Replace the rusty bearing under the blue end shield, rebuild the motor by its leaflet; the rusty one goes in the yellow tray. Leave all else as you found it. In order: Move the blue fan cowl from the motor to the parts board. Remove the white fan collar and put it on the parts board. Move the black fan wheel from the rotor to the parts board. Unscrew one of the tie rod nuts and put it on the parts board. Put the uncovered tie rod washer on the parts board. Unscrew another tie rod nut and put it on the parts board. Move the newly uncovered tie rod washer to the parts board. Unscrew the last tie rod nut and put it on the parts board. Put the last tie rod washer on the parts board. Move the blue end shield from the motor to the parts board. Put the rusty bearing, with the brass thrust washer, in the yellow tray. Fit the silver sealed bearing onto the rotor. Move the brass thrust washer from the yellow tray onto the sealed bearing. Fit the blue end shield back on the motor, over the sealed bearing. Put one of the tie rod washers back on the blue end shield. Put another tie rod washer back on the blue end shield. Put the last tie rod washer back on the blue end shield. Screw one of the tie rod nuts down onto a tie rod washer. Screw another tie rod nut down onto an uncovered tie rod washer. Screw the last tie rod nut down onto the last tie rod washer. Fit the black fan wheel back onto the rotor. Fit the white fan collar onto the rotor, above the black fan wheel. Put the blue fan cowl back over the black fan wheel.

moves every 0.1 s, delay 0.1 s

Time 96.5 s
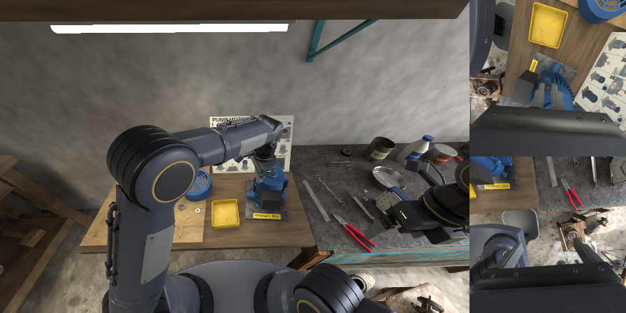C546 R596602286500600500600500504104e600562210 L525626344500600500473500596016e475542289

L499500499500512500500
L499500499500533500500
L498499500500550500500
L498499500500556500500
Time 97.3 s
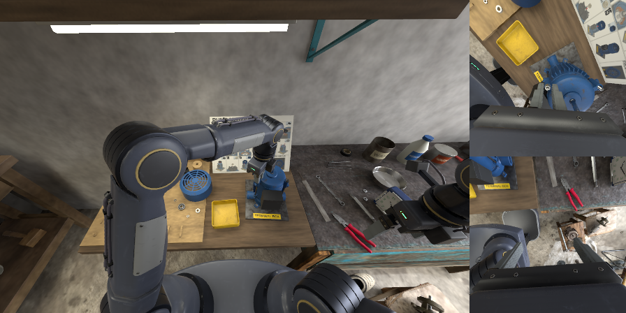C546 R596602286500600500600500504104e600562210 L525626344500600500574500567016e468543295

L499499499500556500500
L499499499500556500500
L499499499500557500500e488507514
L499500499499557500500
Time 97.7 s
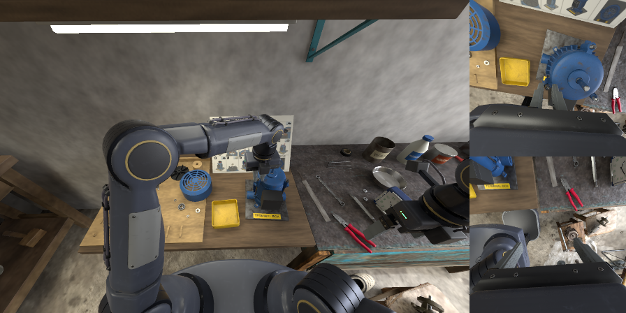C546 R596602286500600500600500504104e600562210 L525626344500600500600500492016e463545300

L499500499499555500500
L499499499500555499500
L499499499500556499500
L498500499500556500500
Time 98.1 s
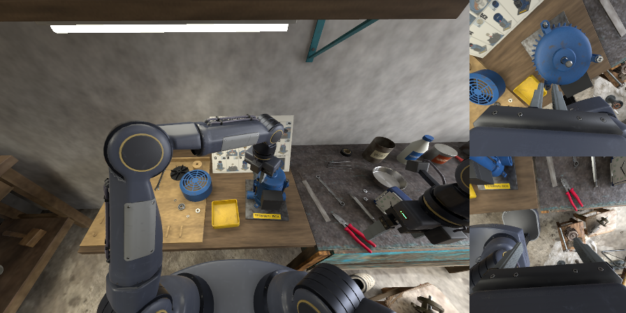C546 R596602286500600500600500504104e600562210 L525626343500600500564500423016e459548305

L499500499500556500500
L499499499500556500500
L499499499500556500500
L499499499500556500500
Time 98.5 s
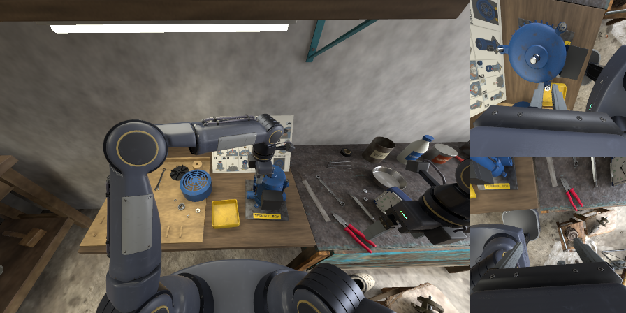C546 R596602286500600500600500504104e600562210 L525626343500600500488500401016e457551309

L499500500500556499500
L499500500500557499500e491511513
L499499499500556500500
L499499498501556500500
